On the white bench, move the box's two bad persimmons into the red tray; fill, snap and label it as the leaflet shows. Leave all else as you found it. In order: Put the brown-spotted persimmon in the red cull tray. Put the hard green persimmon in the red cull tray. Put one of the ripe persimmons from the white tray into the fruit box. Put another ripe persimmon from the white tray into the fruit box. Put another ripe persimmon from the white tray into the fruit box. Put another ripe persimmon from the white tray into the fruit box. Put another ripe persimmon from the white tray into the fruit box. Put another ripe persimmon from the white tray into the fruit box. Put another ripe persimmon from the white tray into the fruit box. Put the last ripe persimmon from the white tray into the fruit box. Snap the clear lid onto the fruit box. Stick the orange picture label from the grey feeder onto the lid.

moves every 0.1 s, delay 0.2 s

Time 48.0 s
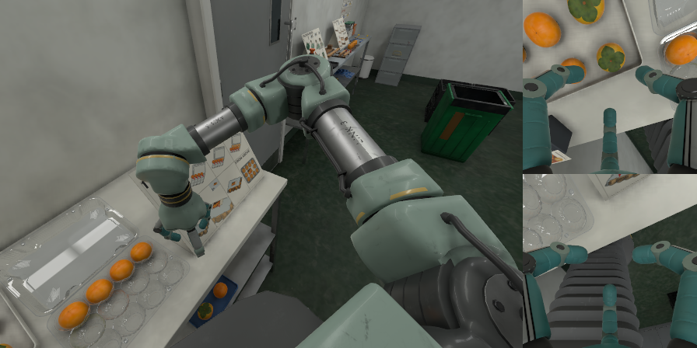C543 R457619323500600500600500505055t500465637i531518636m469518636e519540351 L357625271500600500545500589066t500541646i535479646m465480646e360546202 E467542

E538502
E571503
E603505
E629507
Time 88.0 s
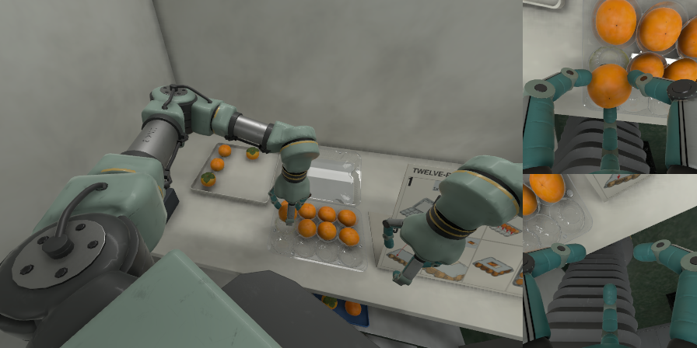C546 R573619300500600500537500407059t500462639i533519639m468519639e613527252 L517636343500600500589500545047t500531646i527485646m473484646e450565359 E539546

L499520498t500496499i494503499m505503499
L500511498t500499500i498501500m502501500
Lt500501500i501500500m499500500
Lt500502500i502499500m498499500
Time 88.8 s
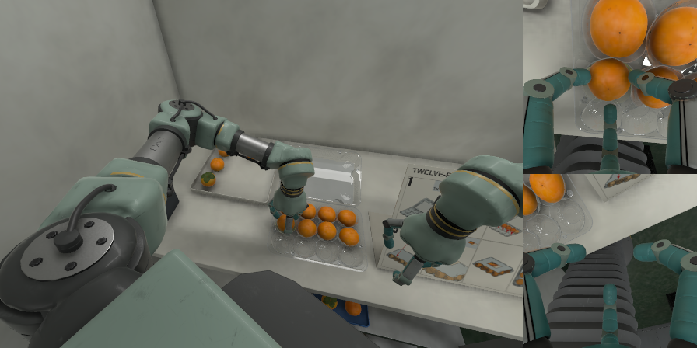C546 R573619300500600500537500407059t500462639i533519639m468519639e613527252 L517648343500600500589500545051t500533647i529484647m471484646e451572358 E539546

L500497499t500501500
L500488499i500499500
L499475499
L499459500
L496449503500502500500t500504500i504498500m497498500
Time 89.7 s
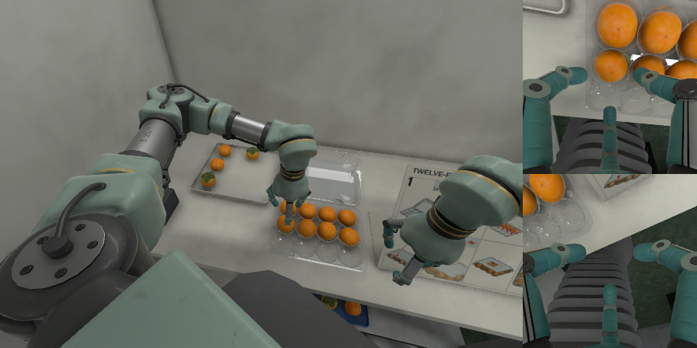C546 R573619300500600500537500407059t500462639i533519639m468519639e613527252 L515632345500600501590499543061t500539647i533481647m467481647e447562359 E539546

L455495546500513501500m499500500
L454498547500514501500
L454499546500514500500
L455498546500514500500
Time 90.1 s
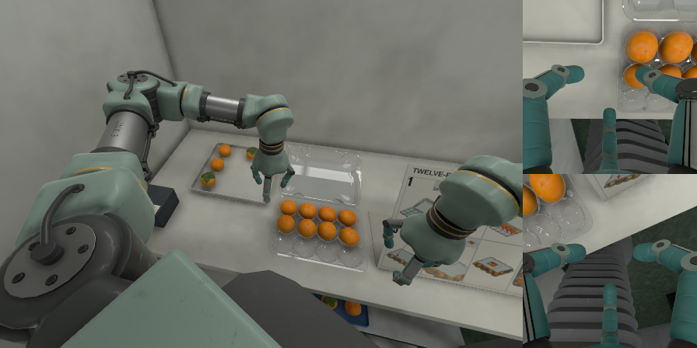C546 R573619300500600500537500407059t500462639i533519639m468519639e613527252 L500625361500600500596500528065t500541647i536479647m465479647e429556355 E539546

L455498546500514500500
Re500502501 L455498546501514500500e482494492
L454498546501514500500
L455498546501514500500
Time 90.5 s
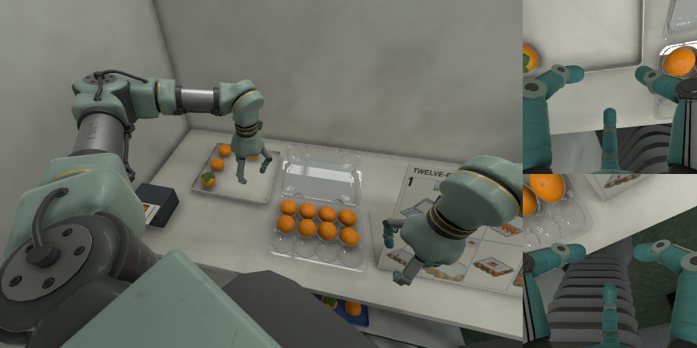C546 R573619300500600500537500407059t500462639i533519639m468519639e613527251 L484625378501600499599499511066t500541647i536479647m465480647e418555351 E539546

L454499546501514501500
L455500545501514501500
L458506542501511501500
L464513537501508500500
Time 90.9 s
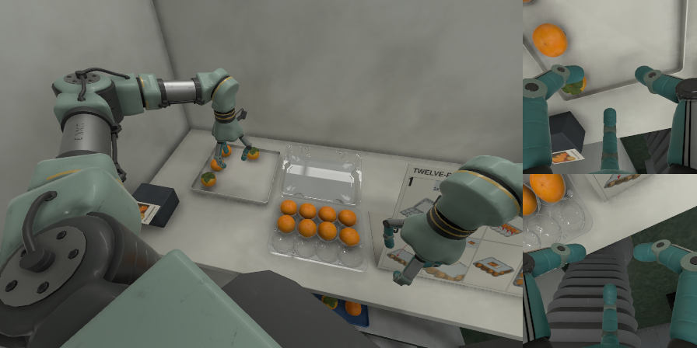C546 R573619300500600500537500407059t500462639i533519639m468519639e614527251 L470625392501600500600499497066t500541647i536479647m465480647e415554349 E539546

L472518528
L481517519
L490511509
hold
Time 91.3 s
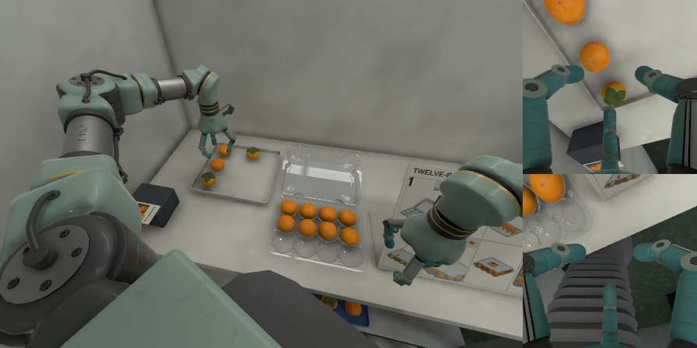C546 R573619300500600500537500407059t500462639i533519639m468519639e614527251 L456630407501600500599499486066t500541647i536479647m465480647e417556350 E539546

hold
hold
hold
hold
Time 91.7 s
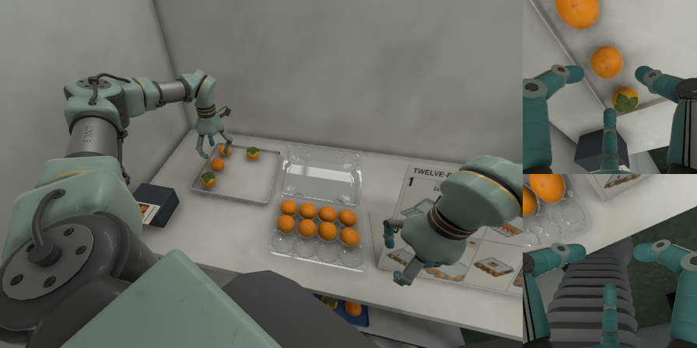C546 R573619300500600500537500407059t500462639i533519639m468519639e614527251 L454633409500600500599500486066t500541647i536479647m465480647e417557350 E539546

L500511501500501501500
L499523503t500497500i497502500m502501500
L499534502t500496499i495503499m504503499
L499536501500500500500t500498500i498502500m502501500
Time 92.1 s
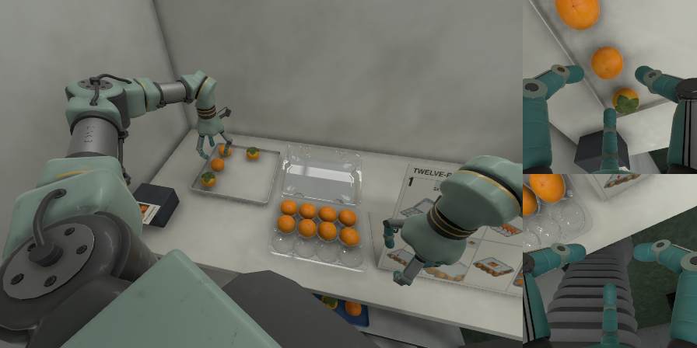C546 R573619300500600500537500407059t500462639i533519639m468519639e614527251 L454635409500600500599500485066t500541647i536479647m465480647e418557350 E539546

L499532500t500497499i496502499m504502499
L499524499t500500501i501500500m500500501
L500513498500500500500
hold
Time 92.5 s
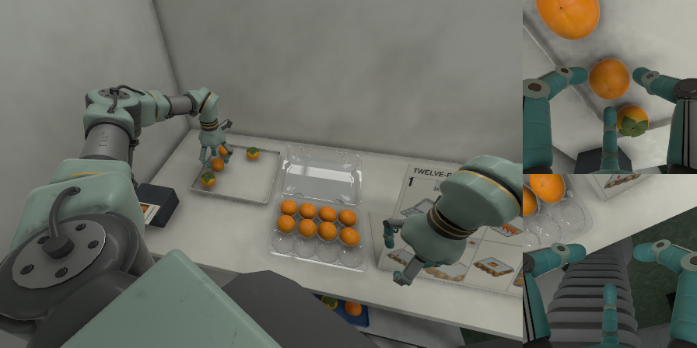C546 R573619300500600500537500407059t500462639i533519639m468519639e614527251 L454648410500600500599500485057t500537646i532482646m468482646e422564352 E539546

hold
Lt500495500i497502501m504502500
Lt500494500i496502501m505503500
Lt500494499i496502500
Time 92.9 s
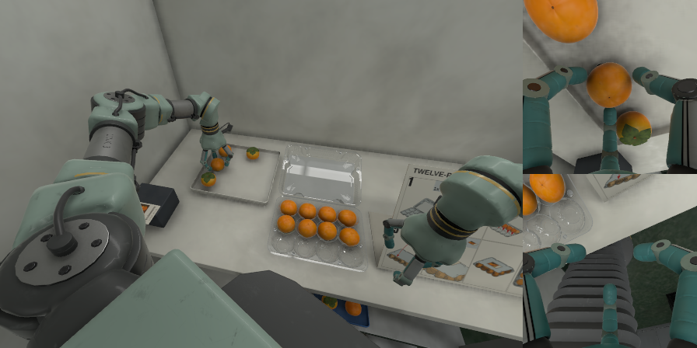C546 R573619300500600500537500407059t500462639i533519639m468519639e614527251 L454650410500600500599500485059t500538647i533481646m467481647e423565352 E539546

Lt500494500i495503500m505503500
Lt500494500i495503500m505503500
Lt500499499i498501499m502501499
Lt500496498i494503498m506503498
Lt500495498i492504497m508505497
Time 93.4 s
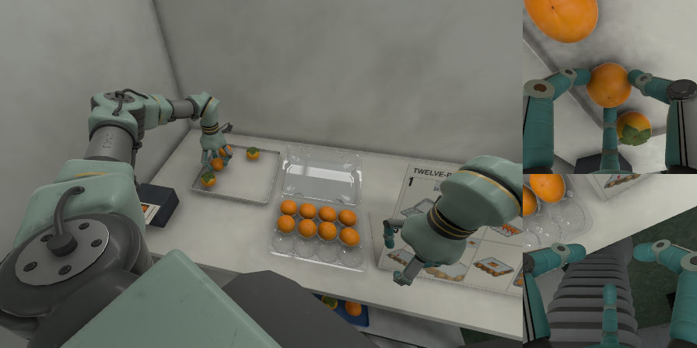C546 R573619300500600500537500407059t500462639i533519639m468519639e614527251 L454650410500600500599500485048t500531647i529484647m472484647e423565352 E539546

L500496498t500494498
L500487498
L500474498
L501458498
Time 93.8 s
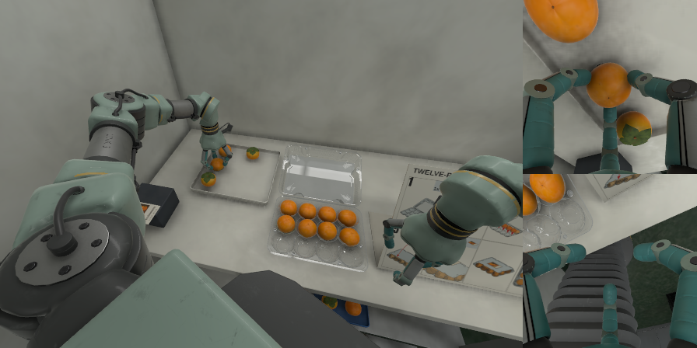C546 R573619300500600500537500407059t500462639i533519639m468519639e614527251 L454650410500600500599500485047t500531646i528484647m473484647e422565352 E539546

L504446496
L512444485
L522451473500499500500
L532467461
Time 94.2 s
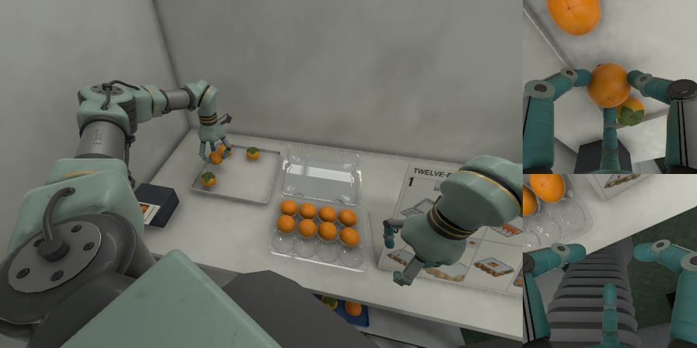C546 R573619300500600500537500407059t500462639i533519639m468519639e614527251 L454635410500600500599500485046t500530646i528484647m473484647e418557350 E539546

R500499498 L539483454500498500500
L543493449
L544497448e507497503
L544498448499499500500
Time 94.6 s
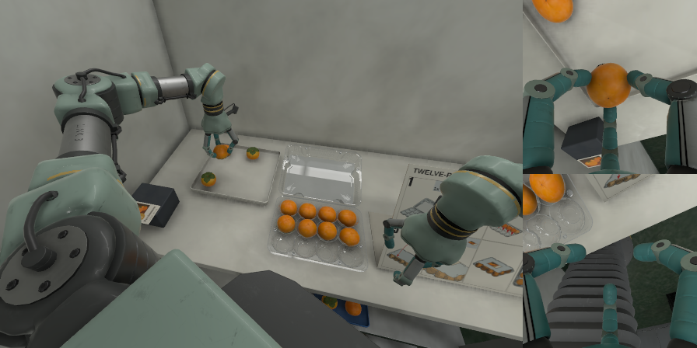C546 R573619300500600500537500407059t500462639i533519639m468519639e614527251 L464625399500600500599500486046t500530646i527484647m473484647e415554349 E539546

L544498448499498500500i494505498
L544498447
L544499447500498500500
L544498448
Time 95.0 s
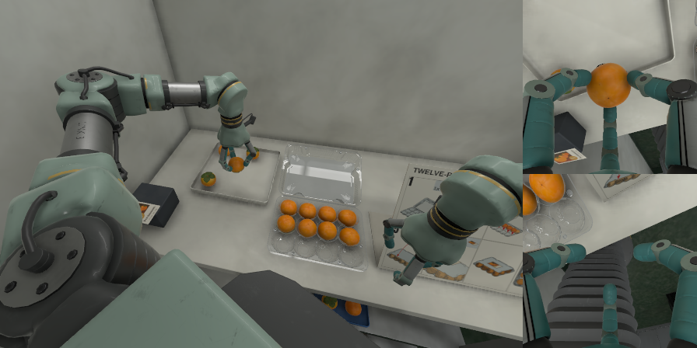C546 R573619300500600500537500407059t500462639i533519639m468519639e614527251 L479625382499600500599501488046t500530646i527484647m473484647e417553350 E539546

L543498448
L543498448499498499500
L544498448
L544499448499498500500
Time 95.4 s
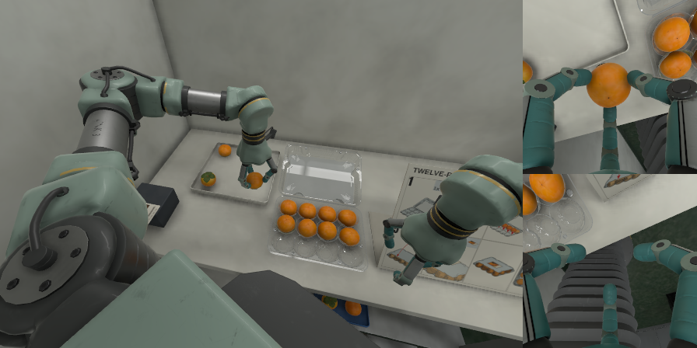C546 R573619300500600500537500407059t500462639i533519639m468519639e613527251 L494625364499600501599501490046t500530646i528485647m473485647e426554354 E539546

L544498448500498500500
L543499447e558503509
L543500448
L540507452500499500500
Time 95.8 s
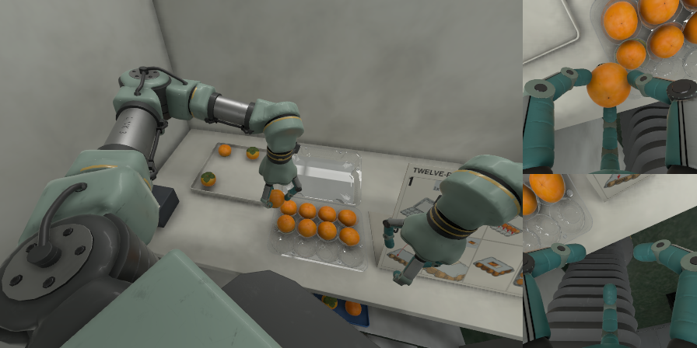C546 R573619300500600500537500407059t500462639i533519639m468519639e613527251 L510625346499600500600501492046t500530646i528485647m473484647e442555358 E539546

L536514457
L527518467
L519517477
L509511487
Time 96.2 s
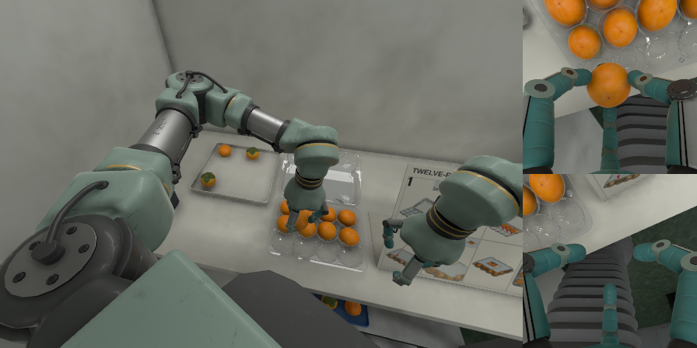C546 R573619300500600500537500407059t500462639i533519639m468519639e613527252 L525628328499600500600501493046t500530646i528485647m473484647e466560360 E539546

L503505494500500499500
hold
hold
hold
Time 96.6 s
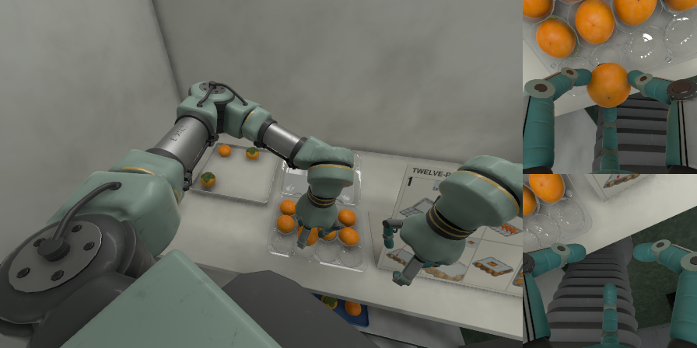C546 R573619300500600500537500407059t500462639i533519639m468519639e613527252 L529632323499600500600501493046t500530646i528485647m473484647e470562359 E539546

L500511500
L501524501
L500533501
L500532500
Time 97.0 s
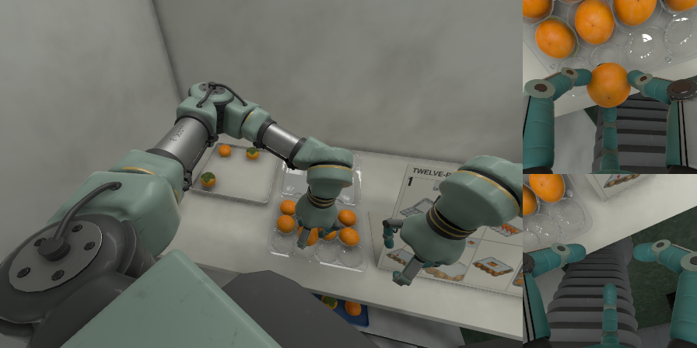C546 R573619300500600500537501407059t500462639i533519639m468519639e613527252 L529633324500600500600500493046t500530646i528485647m473484647e470563359 E539546

L499527499
L499520499t500496499i495502498m505504498
L499511499t500499500i498501500m502501500
L500504499t500501500i501500500m499500500
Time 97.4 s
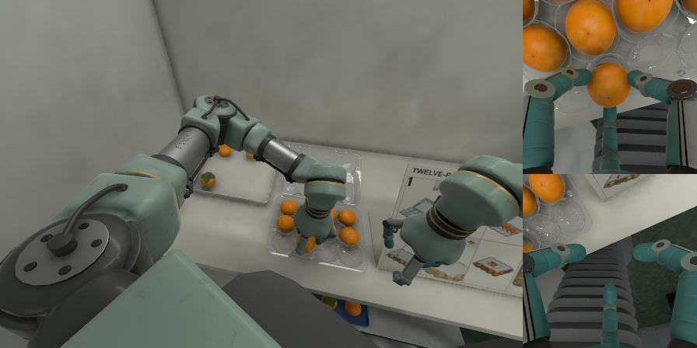C546 R573619300500600500537500407059t500462639i533519639m468519639e613527252 L529646324499600500600501493046t500530646i528485647m473484647e470572358 E539546

Lt500502500i502499500m498499500
Lt500503500i503498500m497498500
Lt500503500m497498500
Lt500503500
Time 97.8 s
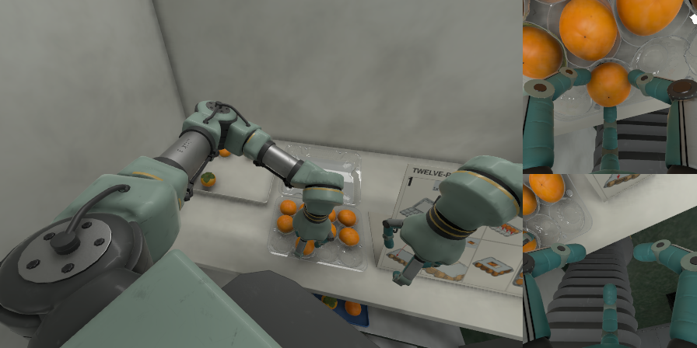C546 R573619300500600500537500407059t500462639i533519639m468519639e613527252 L529648324500600500600500493049t500532647i529484647m472484647e470573358 E539546

hold
L499497499
L499488499
L499476499
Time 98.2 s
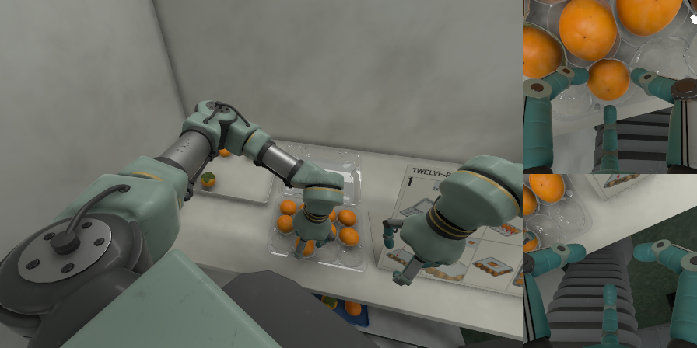C546 R573619300500600500537500407059t500462639i533519639m468519639e613527252 L529648324500600500600500493055t500535647i531482647m469482647e470572358 E539546

L499460500
L497449503t500504500i503498500m497498500
L489449515501500500500t500505500i504497500m496497500
L480457528
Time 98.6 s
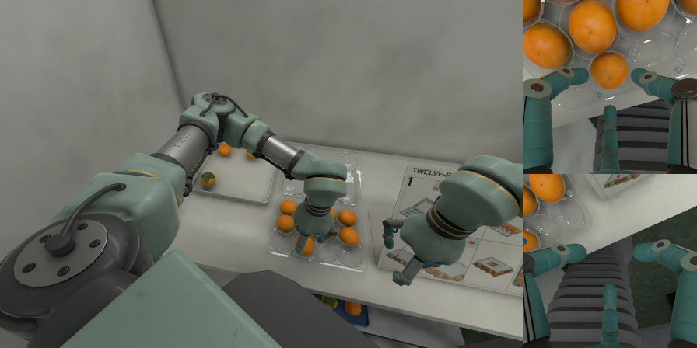C546 R573619300500600500537500407059t500462639i533519639m468519639e613527252 L529639325500600500600500493055t500536647i531482647m469482647e469568358 E539546

L470472541502501500500
L466485549502501499500t500501500
L463495553503501499500
L463499554503501500500
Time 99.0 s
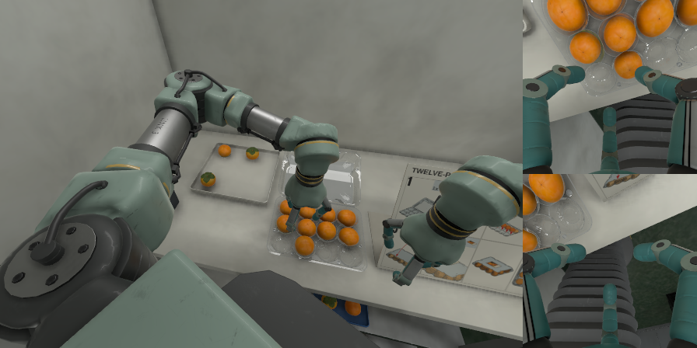C546 R573619300500600500537501407059t500462639i533519639m468519639e613527252 L520625338501600502600500493065t500540647i535480647m465480647e454556360 E539546

L463499553503502500500
L464499553503502500500
L463498553
L463498553503501499500
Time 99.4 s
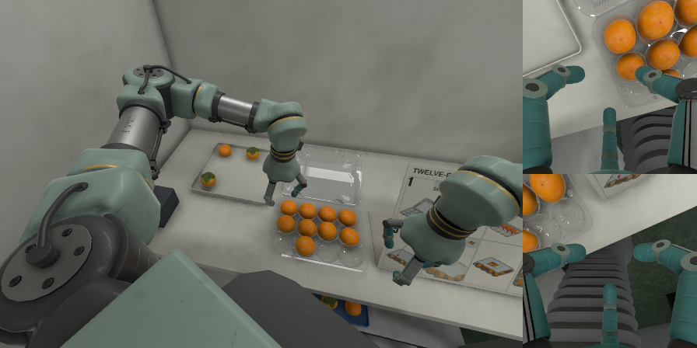C546 R573619300500600500537500407059t500462639i533519639m468519639e613527251 L508625357501600505600499491065t500541647i535480647m465480647e437554357 E539546

L463498553503501499500
L463499553503501500500
L464498553503502500500
L464498553503502500500
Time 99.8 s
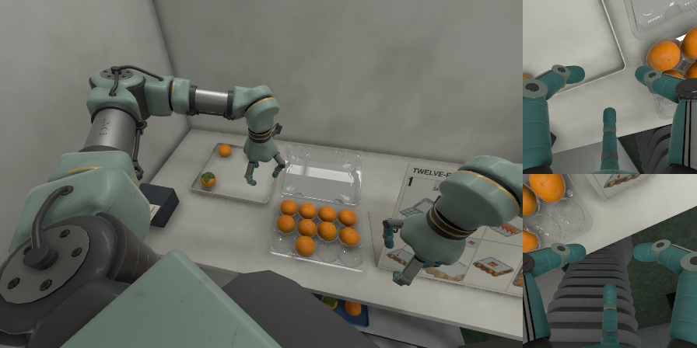C546 R573619300500600500537500407059t500462639i533519639m468519639e613527251 L496625374502600507599498490065t500541647i535480647m465480647e428554355 E539546

L464498553504501499500
L464498553504501499500
L463498553
L463498552503502500500
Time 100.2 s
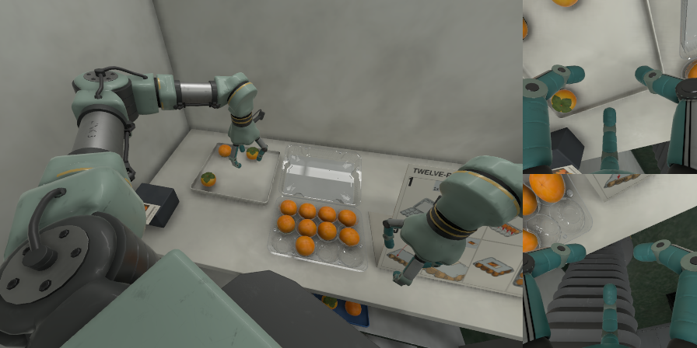C546 R573619300500600500537500407059t500462639i533519639m468519639e613527251 L484625393503599510599498488065t500541647i535480647m465480647e422554352 E539546

L463499552503502500500
L465500552503502500500
L467507548503501500500
L471513543
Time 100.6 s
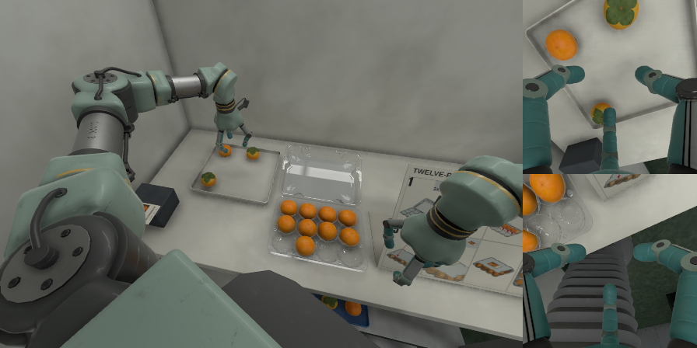C546 R573619300500600500537500407059t500462639i533519639m468519639e614527251 L469626415504599513599498486065t500541647i535480647m465480647e423555352 E539546

L477518531502500500500
L485516521
L492510510
L497504503
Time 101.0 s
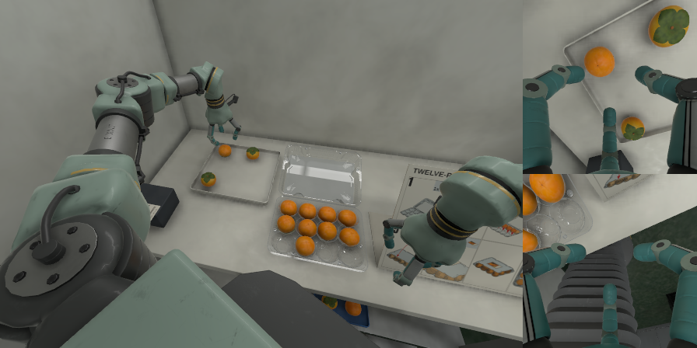C546 R573619300500600500537500407059t500462639i533519639m468519639e614527251 L461631427504599514599498485065t500541647i535480647m465480647e428558354 E539546

hold
hold
hold
L498510501503500500500
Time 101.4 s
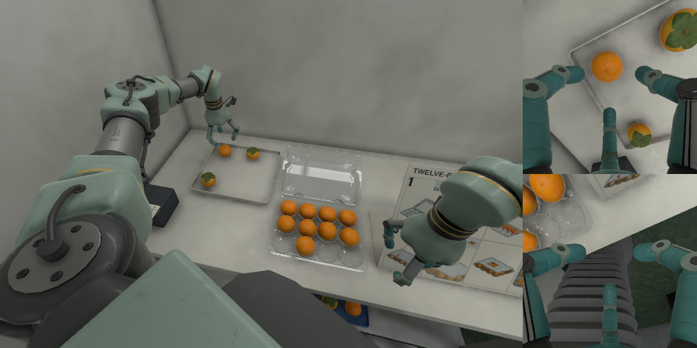C546 R573619300500600500537500407059t500462639i533519639m468519639e614527251 L460633429504599515599498485065t500541647i535480647m465480647e431560355 E539546

L497523504505500499500t500497500i498501500m502501500
L496534505505500499500i495503499m505503499
L498536503i498501500m502501500
L499531501502500500500t500497499i496503499m505503499
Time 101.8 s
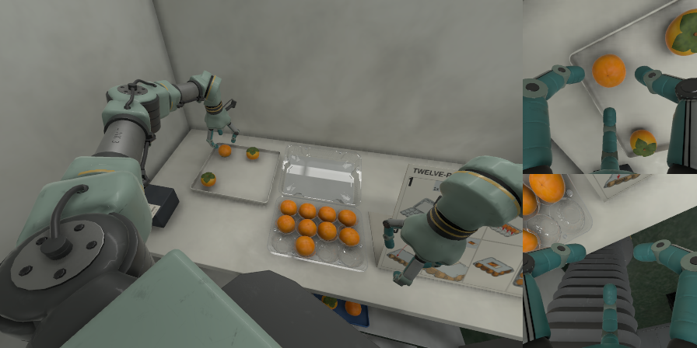C546 R573619300500600500537500407059t500462639i533519639m468519639e613527251 L459638430505598518599498485063t500540647i534480647m466480647e431562355 E539546

L500523498t500499500i501500500m499500500
L500513498t500501500
hold
Lt500501500
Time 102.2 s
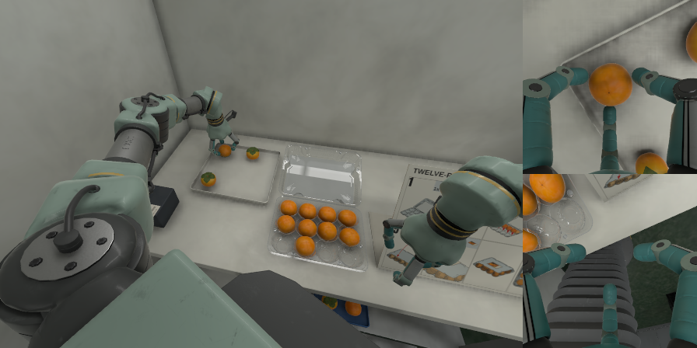C546 R573619300500600500537500407059t500462639i533519639m468519639e613527251 L458649431505598520599498485057t500537646i532482646m468482646e433570355 E539546

Lt500496500i497502500m504502500
Li496502500
Lt500495500
Lt500496500i496502500m504502500
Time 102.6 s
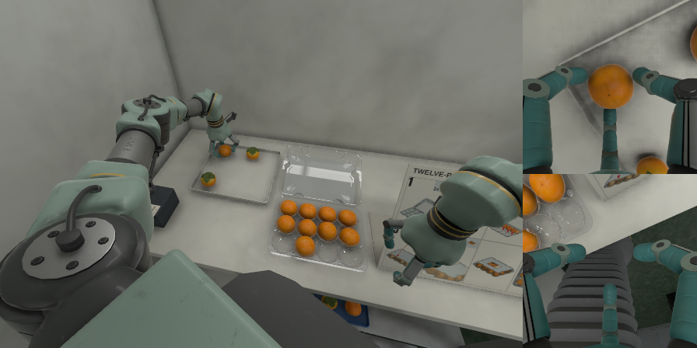C546 R573619300500600500537500407059t500462639i533519639m468519639e614527251 L458650432505598520599498485056t500536646i532482646m469482647e434570355 E539546

Lt500496500i496502500m504503500
Lt500501500m500501500
Lt500498500m503502499
Lt500495498i494504498m508504497
L501496497t500493498
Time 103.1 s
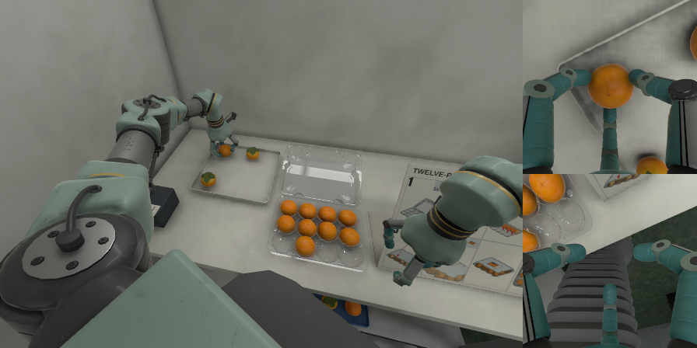C546 R573619300500600500537500407059t500462639i533519639m468519639e614527251 L458650432505598520599498485050t500533647i528484647m471484647e434570355 E539546

L501486497i494504498m508504498
L500473497
L500456497
L502444493500499500500i493503498
